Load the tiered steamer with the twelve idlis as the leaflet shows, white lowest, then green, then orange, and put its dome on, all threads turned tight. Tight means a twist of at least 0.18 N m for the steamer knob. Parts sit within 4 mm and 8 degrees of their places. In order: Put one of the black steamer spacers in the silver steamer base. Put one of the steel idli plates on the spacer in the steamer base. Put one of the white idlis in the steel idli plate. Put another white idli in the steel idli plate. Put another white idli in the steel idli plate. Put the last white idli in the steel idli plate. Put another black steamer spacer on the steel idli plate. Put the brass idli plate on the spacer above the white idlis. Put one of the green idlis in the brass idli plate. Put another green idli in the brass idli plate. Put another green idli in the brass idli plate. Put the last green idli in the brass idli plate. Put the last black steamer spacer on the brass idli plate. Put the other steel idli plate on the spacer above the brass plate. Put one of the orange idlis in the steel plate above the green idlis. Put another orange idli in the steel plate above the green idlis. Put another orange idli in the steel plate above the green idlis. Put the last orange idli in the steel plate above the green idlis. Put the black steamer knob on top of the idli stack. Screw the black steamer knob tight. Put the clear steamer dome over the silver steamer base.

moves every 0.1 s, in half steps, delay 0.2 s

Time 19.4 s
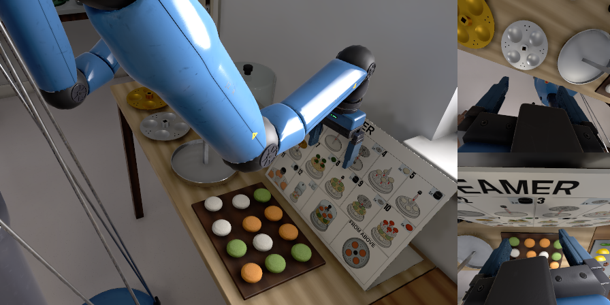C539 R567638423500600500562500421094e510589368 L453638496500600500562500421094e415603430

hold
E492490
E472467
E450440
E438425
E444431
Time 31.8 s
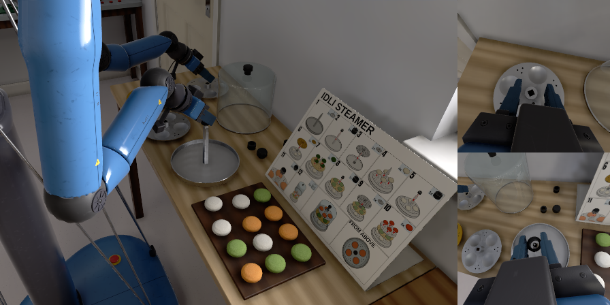C539 R493647467548571551573500432027e439615362 L491672582563571533546501411046e410615498

R500554500
R500566500
R500572500
R498572499 L500502500
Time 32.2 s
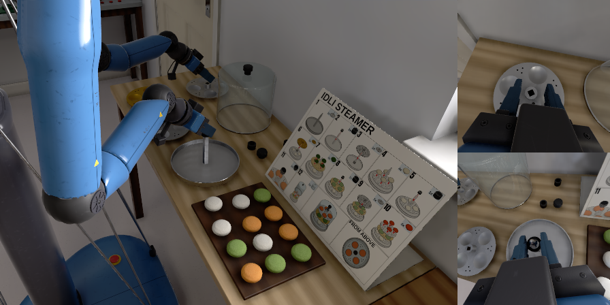C539 R493657468548571551573500432027e439615361 L491672582563571533546501411046e410615498

R498572499 L500516500
R500570500 L500532500498500499500
R500560500 L499538502
R498546499 L499532502
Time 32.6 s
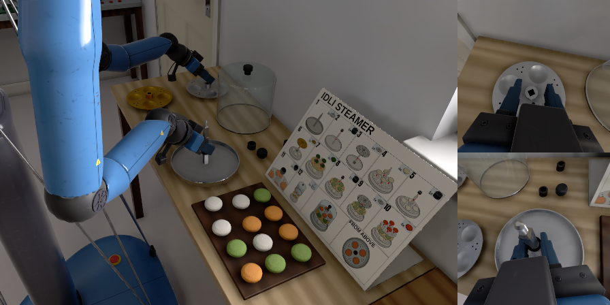C539 R493675468548571552573500432027e440616363 L491675582563571532546500411046e410615498

R498526499 L500518500
hold
hold
R501500498500500500515 L500500500500500500472
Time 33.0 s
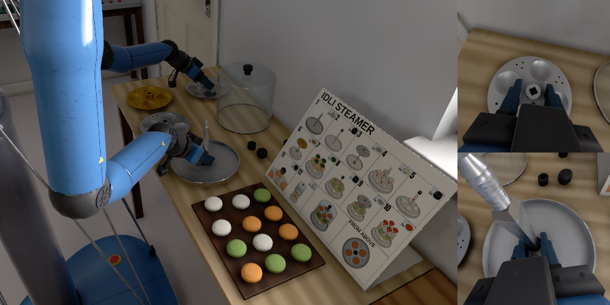C539 R493681468548571552573500432027e440616365 L491680582563571532546500411046e411615500

L500500500
hold
hold
hold
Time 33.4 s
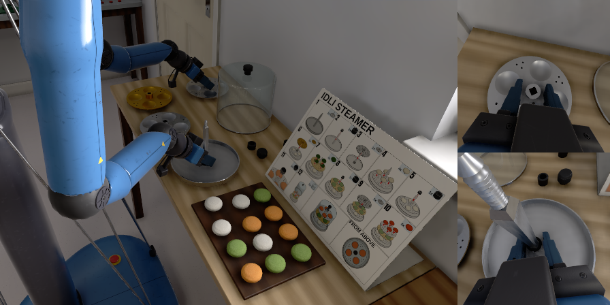C539 R493681467548571552573500432041e440616365 L491680582563571532546500411036e411615500

hold
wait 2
R486484487 L499474497
R474468472500500500518 L497444492
R469456454496500505500 L494418479501504498500
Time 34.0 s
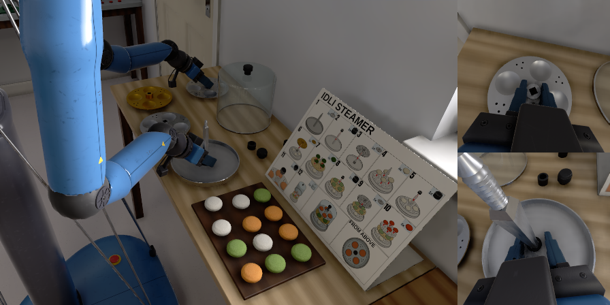C539 R492680466548571552573500432042e440616363 L491678582563571532546499411027e410615499

R474452438490500511500 L489406463501506498500
R492464434483500516500 L487400454500508500500
R510478434477500520500 L487402449500508500500
R519486438475500523500 L487406449501508498500
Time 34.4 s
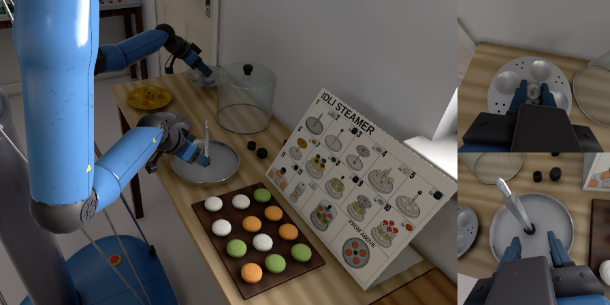C539 R487671454543578546573500432060e435612353 L489659575564571530542500409027e406617492

R521492439474500525500 L487406449501510498500
R520498441474500525500 L489408446500510500500
R519502438474500525500 L489410437500510500500
R520506436472500524500 L490418426500512500500
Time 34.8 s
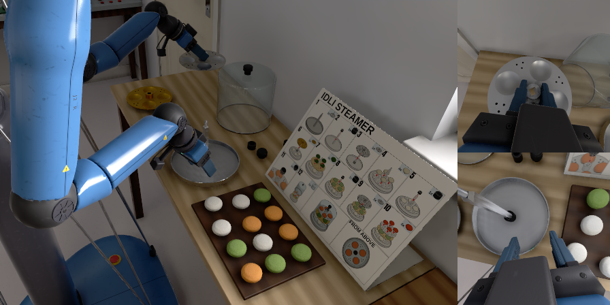C539 R491669442529590532573500432060e429612356 L486641565565571526537500407027e402618486

R520510436472500524500 L489428417498512499500
R520514436474500525500 L494442408499512497500
R520516441475500523500 L496456400501514498500
R516514454479500516500 L498468394500514500500
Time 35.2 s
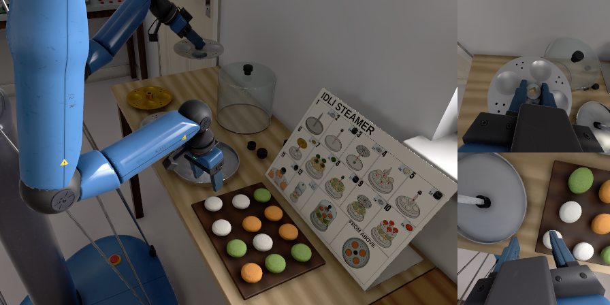C539 R496671427509599512573501432060e429615369 L484623545568571520529500404027e397618480

R511510468485500513500 L498480390500514500500
R507504481 L501492389500514500500
L504500388498514499500
R499500497 L504508388498514499500
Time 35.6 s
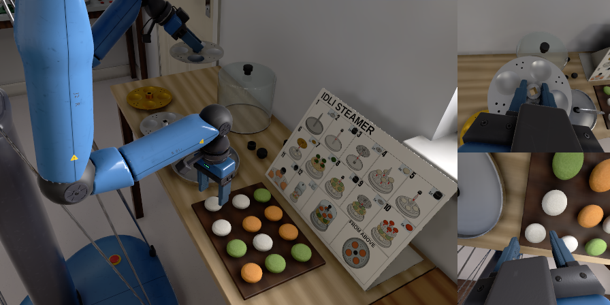C539 R498673420500600501573501432060e432616373 L483619525569571515521501402027e391618474

L507514390499514497500
L511520392499514497500
L514526393500514500500
L518536395500514500500
